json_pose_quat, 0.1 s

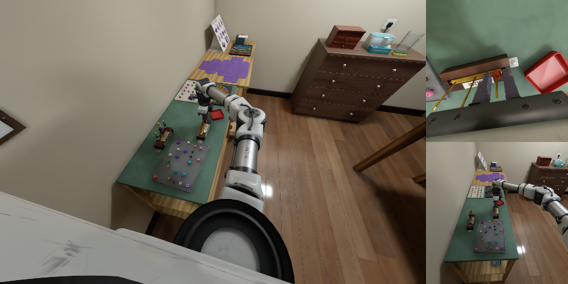R 862 230 58, 0 0 -100, 100 -1 0, 23. Base. Camera 243 19 662, 60 16 -79, 25 -97 0
{"arm": {"position": [0.862, 0.230, 0.058], "rotation": [0.001, -0.709, -0.705, 0.001], "gripper": 0.023}, "base": [0.000, 0.000, 0.000]}

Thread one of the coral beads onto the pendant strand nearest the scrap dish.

{"arm": {"gripper": 0.030}}
